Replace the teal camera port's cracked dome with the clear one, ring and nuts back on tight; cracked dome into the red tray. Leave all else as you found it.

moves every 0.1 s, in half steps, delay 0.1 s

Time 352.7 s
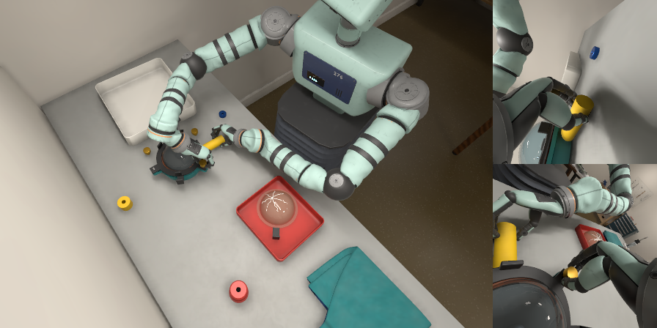C561 R467724376500600500597500475019t513522604i518553606m503554605e458688449 L477740407446584499557535425025t512480604i518442605m503442605e567695343

R500498500500550500500t501516495
R503498501501594502500
R501498502500612500500e489520583
R501498502500616500500
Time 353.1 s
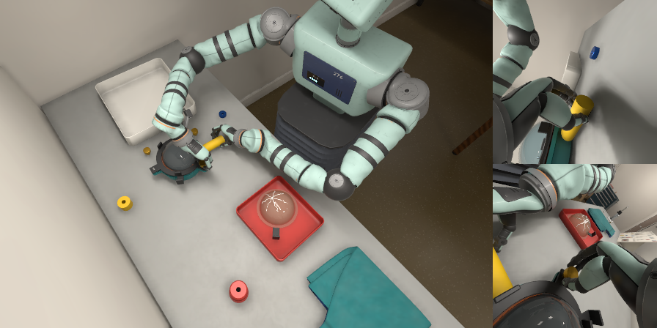C561 R467724375500600501574501433018t511522604i519552606m503554605e456690458 L477740407446584499557535425025t512480604i518442605m503442605e567695343

R503498501500616500500
R503498501498616501500e497494534
R503498501497616499500t504515496i498487495m501493497
R503498501497618499500
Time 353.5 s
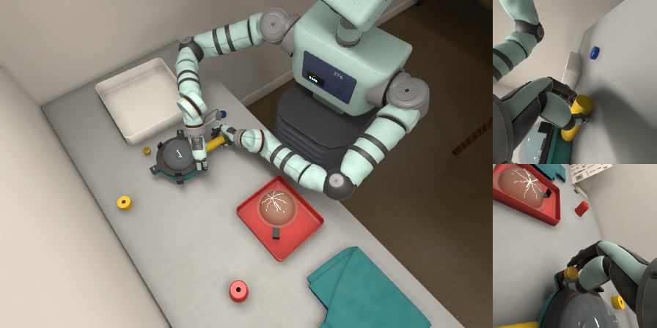C561 R467724375500600501497501400018t511523604i519553606m503555605e455689470 L477740407446584499557535425025t512480604i518442605m503442605e567695343

R503498501500618500500
R503498501501618502500
R503498501501618502500
R503498501501608502500
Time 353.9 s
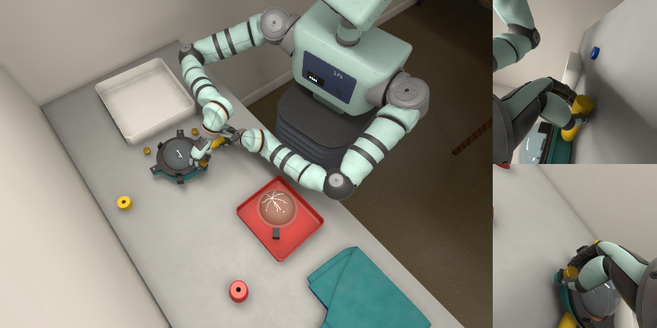C561 R467724375502600500420501440019t513523604i519553606m504554605e456689460 L477740407446584499557535425025t512480604i518442605m503442605e567695343

R503496501501566504500m500495498
R503496501501524504500
hold
hold
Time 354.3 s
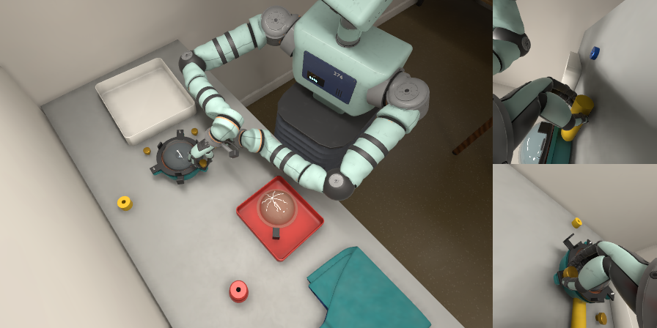C561 R466724375500600499403500477019t513522604i519553606m503554605e458686448 L477740407446584499557535425025t512480604i518442605m503442605e567695343

R504496499502496499500t502512497i499490497m500496499 Lt510449462i499539477
R504496499502486499500t501504499i499497499m500499500
R506498501500454500500t500499500i500501500m500501500
R506498501500418500500t500499500i500501500m500501500
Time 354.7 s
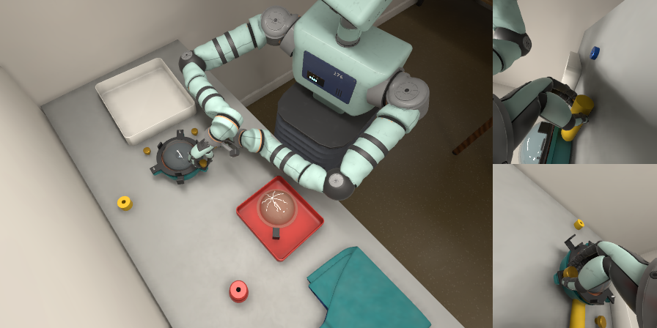C561 R467724375500600500405500468020t513522604i518554606m503554605e458686449 L477740407446584499557535425025t513480604i518442605m503442605e567695343

R504498502500402500500t500498500i500501500m500502500
R504496502497398499500t499497500i500501500m500502500
R504496502497398499500t500494500i500506500m500506500
R503496501497398499500t500496500i500507499
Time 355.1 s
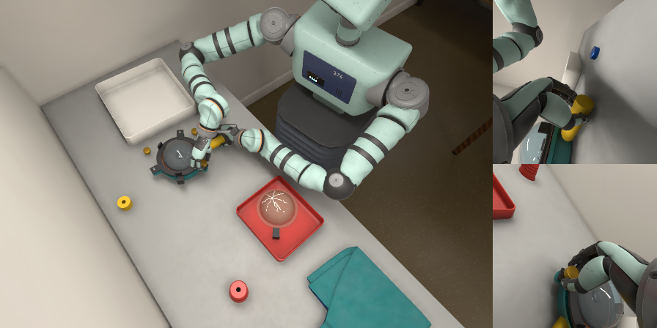C561 R467724375500600501451501413025t513520604i519557606m503557605e456690464 L477740407446584499557535425025t513480604i518442605m503442605e568695343

R501496502499398498500t500498500i499506499
R501496502499398498500i499502499e501504502
R500496500499400498500
R500496500499400498500i500499500
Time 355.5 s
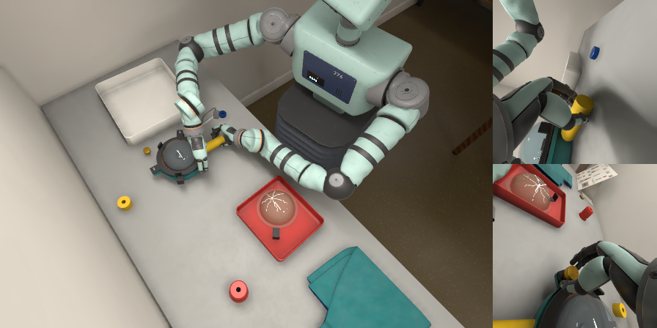C561 R467725376500600501525501403033t513517604i518563605m503562605e455689470 L477740407446584499557535425025t513480604i518442605m503442605e568695343

R503496501499400498500
R503496501499398498500
R502496499500398500500
R502496499500406500500
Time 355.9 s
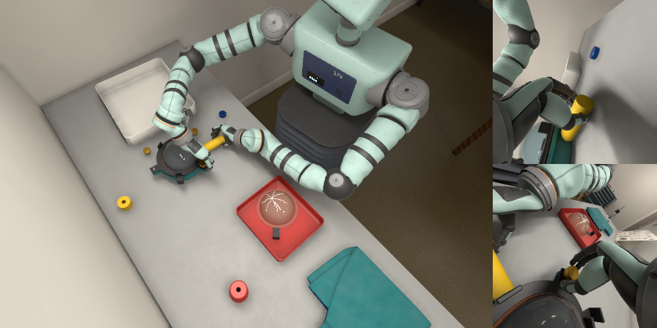C561 R467724376500600500580500440033t513517604i518562605m503562605e456689459 L477740407446584499557535425025t513480604i518442605m503442605e568695343

R503496501500442500500
R503496501501480502500
hold
hold
